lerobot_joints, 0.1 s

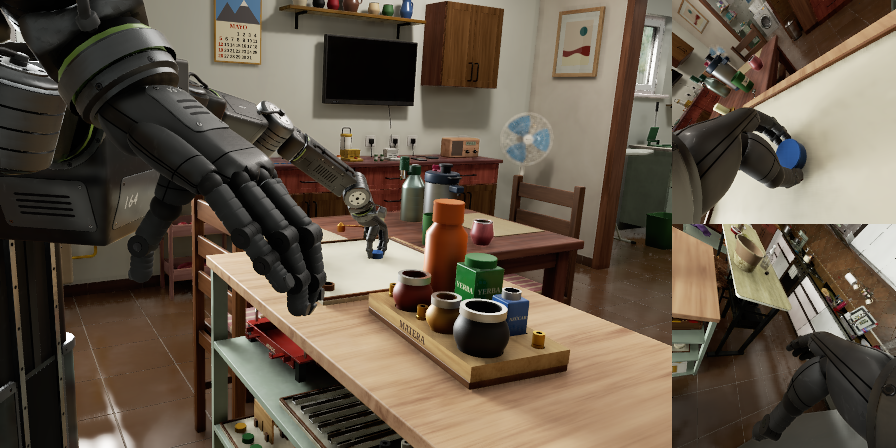R joints 71 115 -56 133 87 -65 35, 355 -422 313, 2 1 -100, 98 -18 1, 81, tips 13 -17 100, 18 95 101, 3 95 102, -10 96 99, -24 93 82. L joints 69 76 -112 46 84 -27 51, 398 757 24, -1 0 -100, -47 -88 0, 37, tips 12 -13 105, 20 -63 105, 5 -62 106, -9 -34 56, -18 -33 50. Torso joints 795. Base. Camera 458 -749 426, -11 97 -21, 99 12 4
{"right_j1.pos": 71.4, "right_j2.pos": 114.7, "right_j3.pos": -55.9, "right_j4.pos": 132.8, "right_j5.pos": 86.9, "right_j6.pos": -64.8, "right_j7.pos": 35.5, "right_grip.pos": 100, "right_thumb_x.pos": 12.6, "right_thumb_y.pos": -16.7, "right_thumb_z.pos": 99.6, "right_index_x.pos": 18.1, "right_index_y.pos": 94.8, "right_index_z.pos": 101.1, "right_middle_x.pos": 3.1, "right_middle_y.pos": 95.4, "right_middle_z.pos": 101.9, "right_ring_x.pos": -10.0, "right_ring_y.pos": 96.3, "right_ring_z.pos": 99.0, "right_little_x.pos": -23.9, "right_little_y.pos": 92.9, "right_little_z.pos": 82.3, "left_j1.pos": 68.8, "left_j2.pos": 76.3, "left_j3.pos": -112.0, "left_j4.pos": 46.3, "left_j5.pos": 84.3, "left_j6.pos": -26.6, "left_j7.pos": 51.3, "left_grip.pos": 46, "left_thumb_x.pos": 12.5, "left_thumb_y.pos": -13.2, "left_thumb_z.pos": 104.6, "left_index_x.pos": 19.9, "left_index_y.pos": -63.0, "left_index_z.pos": 105.5, "left_middle_x.pos": 5.2, "left_middle_y.pos": -62.1, "left_middle_z.pos": 105.6, "left_ring_x.pos": -8.7, "left_ring_y.pos": -33.7, "left_ring_z.pos": 55.6, "left_little_x.pos": -17.8, "left_little_y.pos": -32.7, "left_little_z.pos": 50.1, "t1.pos": 794.5, "forward.pos": 0.0, "left.pos": 0.0, "turn_left.pos": 0.0}

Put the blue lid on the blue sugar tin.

{"right_j1.pos": 71.4, "right_j2.pos": 114.7, "right_j3.pos": -55.9, "right_j4.pos": 132.8, "right_j5.pos": 86.9, "right_j6.pos": -64.7, "right_j7.pos": 35.5, "right_grip.pos": 100, "right_thumb_x.pos": 12.5, "right_thumb_y.pos": -16.9, "right_thumb_z.pos": 99.5, "right_index_x.pos": 17.9, "right_index_y.pos": 95.2, "right_index_z.pos": 100.4, "right_middle_x.pos": 3.2, "right_middle_y.pos": 96.2, "right_middle_z.pos": 102.0, "right_ring_x.pos": -9.9, "right_ring_y.pos": 95.4, "right_ring_z.pos": 98.9, "right_little_x.pos": -23.9, "right_little_y.pos": 93.0, "right_little_z.pos": 82.4, "left_j1.pos": 68.6, "left_j2.pos": 76.4, "left_j3.pos": -111.8, "left_j4.pos": 46.3, "left_j5.pos": 84.9, "left_j6.pos": -26.2, "left_j7.pos": 50.5, "left_grip.pos": 41, "left_thumb_x.pos": 12.5, "left_thumb_y.pos": -13.1, "left_thumb_z.pos": 104.6, "left_index_x.pos": 19.9, "left_index_y.pos": -58.1, "left_index_z.pos": 105.5, "left_middle_x.pos": 5.2, "left_middle_y.pos": -60.6, "left_middle_z.pos": 105.1, "left_ring_x.pos": -8.8, "left_ring_y.pos": -33.8, "left_ring_z.pos": 55.5, "left_little_x.pos": -17.4, "left_little_y.pos": -32.6, "left_little_z.pos": 50.1, "t1.pos": 794.5, "forward.pos": 0.0, "left.pos": 0.1, "turn_left.pos": 0.0}
